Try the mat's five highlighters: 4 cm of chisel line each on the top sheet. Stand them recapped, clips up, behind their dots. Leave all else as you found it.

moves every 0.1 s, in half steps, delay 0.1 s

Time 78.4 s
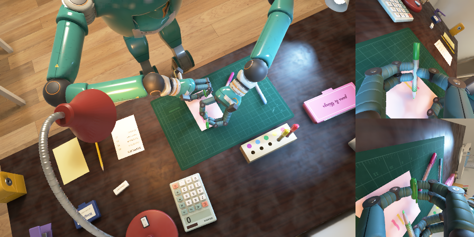C569 R504714354572567517565426516005t500487628i512509630m488510630e388667336 L503708323432554450426447542004t500512629i512491630m488491630e570670421

hold
hold
hold
hold
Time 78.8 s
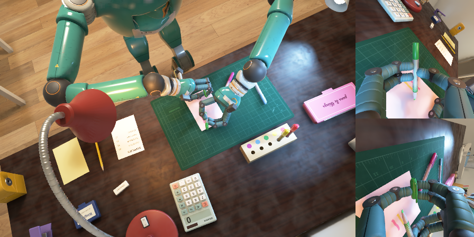C569 R504714354572567517565426516005t500487628i512509630m488510630e388667336 L503709323432554449426447542004t500512629i512490630m488491630e570670421

R500504500 L502500496
L504500492
L506500486
L508500482
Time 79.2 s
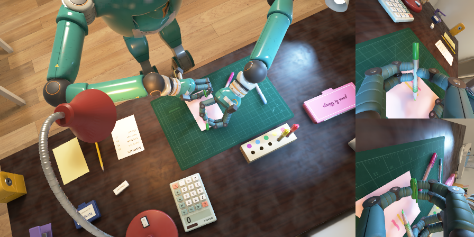C569 R504714354572567517565426516005t500487628i512509630m488510630e388667336 L504709322432554450426447542004t500512629i512490630m488491630e570670421

L510500480
L510500480
L510500480
L510502480e490500486
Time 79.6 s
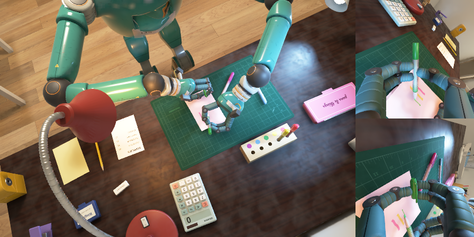C569 R504714354572567517565426516005t500487628i512509630m488510630e388667336 L506708318432554450427447542004t500512629i512490630m488491630e568672418

L508502480e490500486
L508500478e488502484
L508500482498500500500e490504488
L506500486
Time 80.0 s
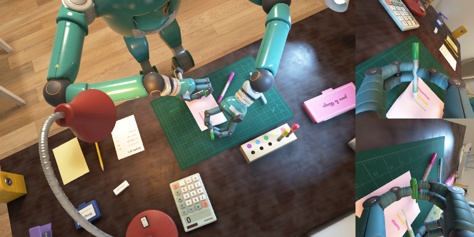C569 R504714354572567517565426516005t500487628i512509630m488510630e388667336 L508708313432554450427447542004t500512629i512490630m488491630e566672415

L504496494502500500500
R500500500 L502490500506498500500
R500492500 L502488508516496502500
R498480500 L502488516528492502500
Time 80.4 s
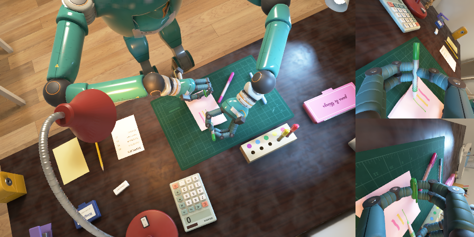C569 R504714354572567517566426516005t500487628i512509630m488510630e388667336 L508707313433555451426445539004t500512629i512491630m488491630e565671414

R498470498502500498500 L500490522538490502500
R498468498 L500496528546488502500
R498476498502500500500 L500498530548488502500
R498484500 L500498532546488502500
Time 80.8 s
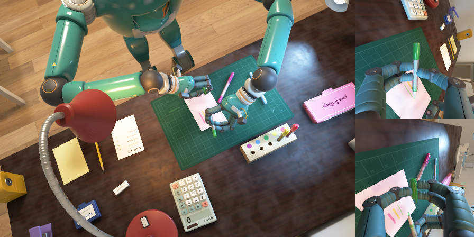C569 R504708354572567518565425515005t500487628i512509630m488510630e387665336 L508706318434566464426435515004t500512629i512491630m488491630e564664412

R498492498 L500498536544488502500e492470490
R500496500 L500500536542490502500e492476492
L500500532530494502500e496482494
R500500500 L496500528518496502500e504490504
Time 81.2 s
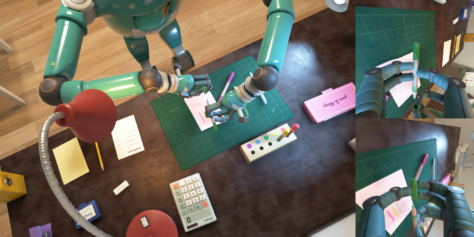C569 R504707354572567518565426515005t500487628i512509630m488510630e387664336 L508706326435574481427433488004t500512629i512491630m488491630e562658410

L498498520510498502500
L498500512
L498502506
hold
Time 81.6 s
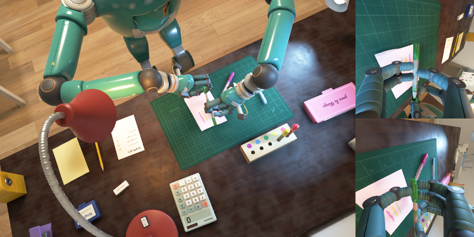C569 R504706354572567518565425515005t500487628i512509630m488510630e387664336 L508706330435574485428433483004t500512629i512491630m488491630e563657411

hold
L500500500
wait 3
L500500502498502498500
L500500508
L498500512
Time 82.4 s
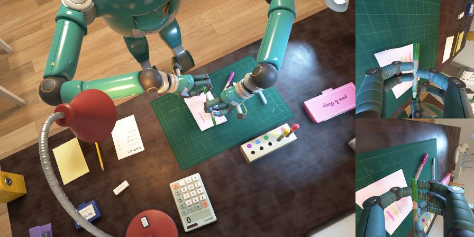C569 R504707354572567518565426515005t500487628i512509630m488510630e387664336 L508706331435575485427433484004t500512629i512491630m488491630e563657411

L496500514
L496500512
L498500508
Li500515489
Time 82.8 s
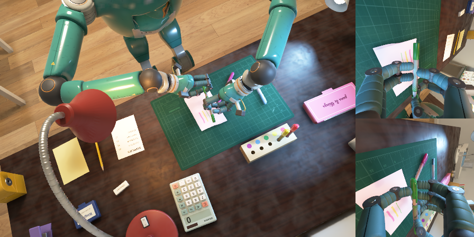C569 R504707354572567518565425515005t500487628i512509630m488510630e387664336 L507706333435575485427433484004t500512629i512491630m488491630e565656414

hold
hold
L498500510
L496500520
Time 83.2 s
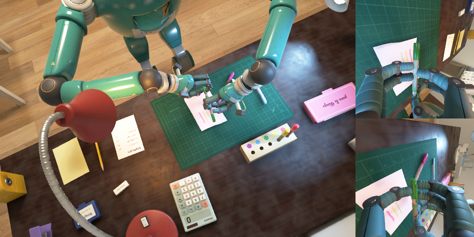C569 R504707354572567518565426515005t500487628i512509630m488510630e387664336 L507706334435575485427433484004t500512629i512491630m488491630e565656414

L494500524
L494500524
L494500524
L492500526
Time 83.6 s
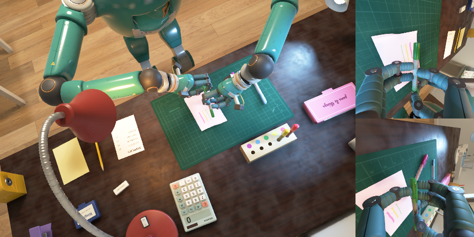C569 R504707355572567519565425515005t500487628i512509630m488510630e387664336 L506706338435575484427433484004t500512629i512491630m488491630e568656417

R500500490500502500500 L492500522
L494502514
L496502502t500484488i500513492
L498502492
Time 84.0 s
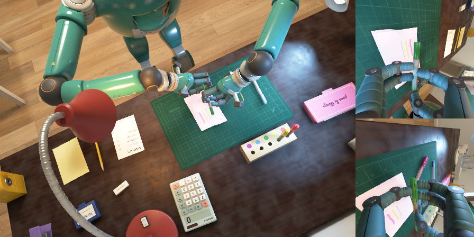C569 R503707356572567519565425514005t500487628i512509630m488510630e387664336 L506705340435575484427433484004t500512629i512491630m488491630e569655419

L500502486
L502502484
L502500490
hold
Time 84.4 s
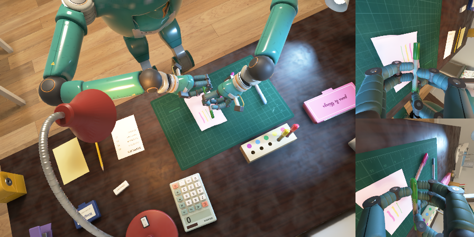C569 R504707354572567518565426514005t500487628i512509630m488509630e387664336 L506706337435575485427433484004t500512629i512491630m488491630e567656416

hold
hold
Rt500514492i500487493m500487493 Lt500491495i500507496m500507496
Rt500512493i500488494m500489494 Lt500500501i500501500m500501500
Rt500511494i500489494m500490495 Lt500502500i500499500m500499500
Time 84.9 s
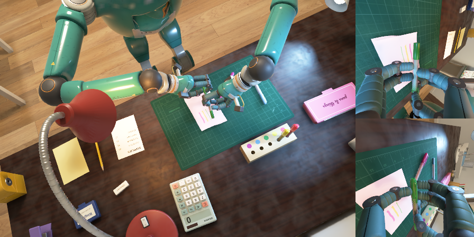C569 R504707354572567518565426514006t500487629i512509631m488509631e387664336 L506706337435575485427433484004t500512629i512491630m488491630e567656416

Rt500510494i500490494m500491495 Lt500503500i500497500m500497500
Rt500509495i500491495m500492496 L500500498t500503499i500496500m500496500
Lt500507500i500492500m500491500
Rt500509495 Lt500505500
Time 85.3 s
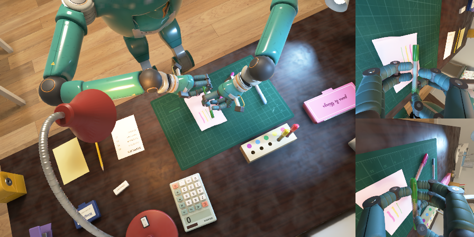C569 R504707354572567518565426514006t500486629i512509631m488510631e387664336 L506706336435575485427433484011t500516629i512487630m488488631e567656416

Rm500493496 Lm500495500
Rt500508495i500492495
hold
Li500499500
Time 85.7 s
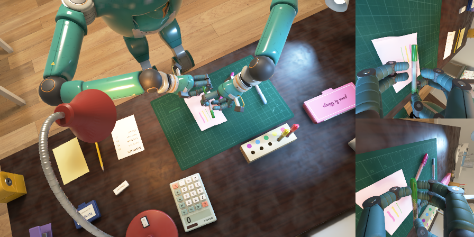C569 R504707354572567518565426514006t500486629i512509631m488510631e387664336 L506706336435575485427433484021t500520629i512482630m488481631e567656416

Ri500493496
L502498500
L504496500
L514484502
L530468508
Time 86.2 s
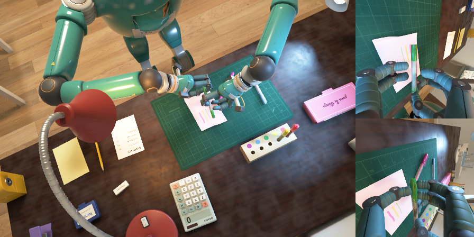C569 R504707354572567518565426514006t500486629i512509631m488510631e387664336 L507706336435575485427433484022t500520629i512481630m488481631e567656416

R504496494504502500500 L550460518500500494500e516470524
R506490486510506496500 L570462532504500486500e520456536
R514478468522512492500 L578474542506506478500e516460532
R524466446536522486500 L578488544506518472500
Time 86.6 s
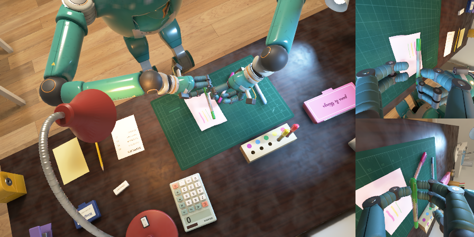C569 R504706353573565519565424510006t500486629i512509631m488510631e387664336 L517698340439578485424437483022t500520629i512481630m488481631e570650421

R534458432548528482500 L562502536504538472500
R538458426554530482500 L542508524500560476500
R544458424554532480500e524534502 L526510516500576482500
R550460428554534478500e532530502 L520510510498582484500
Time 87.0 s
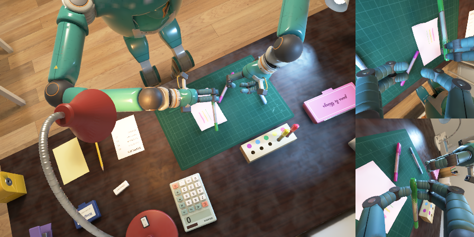C569 R510698341582552523556420478006t500486629i512509631m488510631e389671337 L530697348452588498412452499022t500520629i512481630m488481631e570647422

R556462430556534478500e540532504 L518510510496582486500
R560464434556532480500 L516510510494582488500
R564468438554532480500 L516512512492582488500
R570470440554534480500 L518510512490584490500e490492492
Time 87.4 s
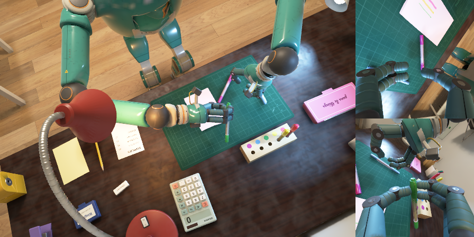C569 R524688324595527517531435430006t500486629i512509631m488510631e398677338 L536700352471593522427463558022t500520629i512481630m488481631e564647413

R574472442554534480500 L518510512488584492500e496492500
R580472444554534480500 L518510514486584494500e508494510
R582476450552532480500 L518510516486584498500e516496518
R582480454550532480500 L520510514486582500500e520496524
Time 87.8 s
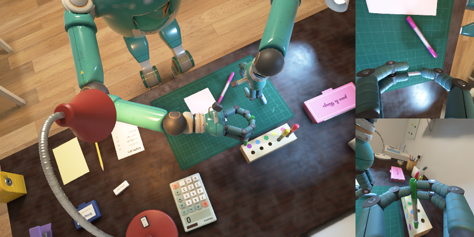C569 R540681310600509500503468405006t500486629i512509631m488510631e414681340 L540702355492597525474474593022t500520629i512481630m488481631e563646413

R568490464540526484500 L520510514486582500500
R544502478526516490500 L520510516486582502500
R522510490512508496500 L518510516488582506500
R510508496 L520510514488584508500
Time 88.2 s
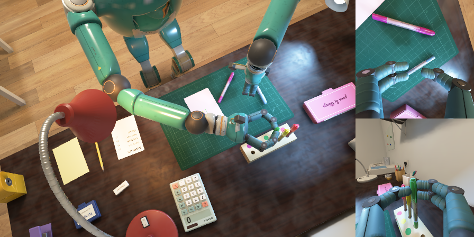C569 R554679302599500484484498401006t500486629i512509631m488510631e430681346 L545704358505599514534485593022t500520629i512481630m488481631e568646419

R502504498500502500500 L520510514490582510500e526502544
R500502500 L522510516492580512500e524502542
L518508512494570510500e520502538
L514506510496554508500
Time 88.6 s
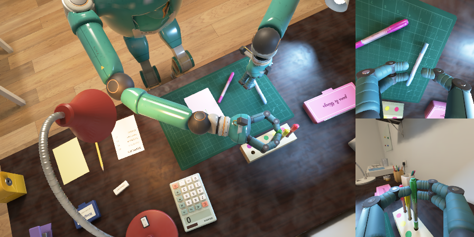C569 R555680302598500482482500402006t500486629i512509631m488510631e432682347 L549707361504600503583495556022t500520629i512481630m488481631e574647429

L508504506498532506500
L504502502498512502500
hold
L500500500500500500500
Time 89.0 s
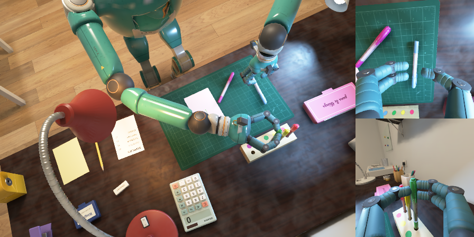C569 R555680302598500482482500402006t500486629i512509631m488510631e432682347 L551708362500600500595500532022t500520629i512481630m488481631e576648432

hold
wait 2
R502502498502500500500i500493497m500494497
R502506498
R502508500502500500500
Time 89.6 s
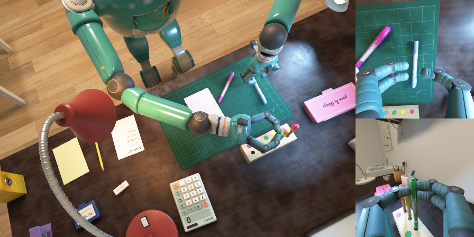C569 R555681301598500482482501402006t500486629i512509631m488510631e432682348 L551708362500600500595500532022t500520629i512481630m488481631e576648432

R500512500
R500512500
R500512500
R500514500
